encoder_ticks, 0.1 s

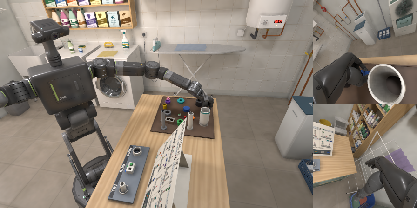R joints 112 43 -70 78 -103 97 -147, 545 -268 1319, 0 0 -100, 100 0 0, 96, tips 15 -12 123, 21 106 124, 4 106 125, -13 107 122, -28 104 102. L joints 69 64 -80 45 54 -60 71, 476 727 911, 0 0 -100, -23 -97 0, 2, tips 15 -33 124, 16 -57 125, 6 -43 72, -10 -40 64, -21 -39 58. Torso joints 349. Base. Camera 1071 -82 1654, -68 46 -57, 59 80 -6
3327,2532,1251,2935,877,3150,371,96,15,-12,123,21,106,124,4,106,125,-13,107,122,-28,104,102,2836,2779,1139,2566,2666,1367,2850,2,15,-33,124,16,-57,125,6,-43,72,-10,-40,64,-21,-39,58,349,0,0,2048

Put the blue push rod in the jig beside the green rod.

3327,2533,1251,2936,877,3150,372,96,15,-12,123,21,106,124,4,106,125,-13,107,122,-28,104,102,2878,2852,1158,2705,2652,1292,2840,0,16,-41,122,17,-51,123,6,-43,69,-10,-40,61,-20,-39,56,349,0,0,2048
